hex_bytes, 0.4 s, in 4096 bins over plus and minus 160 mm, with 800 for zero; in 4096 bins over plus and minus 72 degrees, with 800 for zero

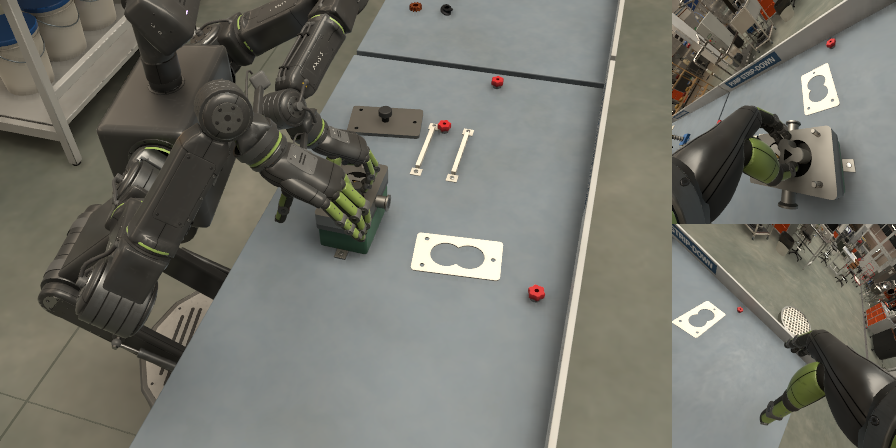R -70 736 729, 0 100 0, 99 0 -16, 96, tips 15 -12 123, 21 106 124, 4 106 125, -13 107 122, -28 104 102. L -34 961 1034, 1 100 3, -99 2 -14, 34, tips 14 -22 124, 24 -69 125, 6 -72 125, -10 -43 56, -22 -42 50. Base. Camera 1092, -5 72 70, 100 7 0

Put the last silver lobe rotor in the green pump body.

8008008008008008000008008008008008008008008008008008008008008008007FB8088A7800800800CD7800800800800800800800800800800800800800800800800800800
